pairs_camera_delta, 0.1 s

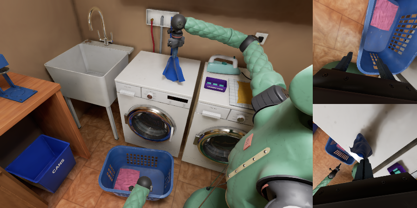R 122 -322 1076, -3 74 68, 73 -44 52, 2. L -68 580 1080, 0 59 81, 12 -80 59, 71. Camera 1549, 3 -74 -68

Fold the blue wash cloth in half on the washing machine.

R: position x=-9 y=+22 z=+39 rotation rx=+0.0 ry=+0.0 rz=+0.2 grip=-2 | L: position x=+0 y=+0 z=+0 rotation rx=+0.1 ry=+0.0 rz=+0.0
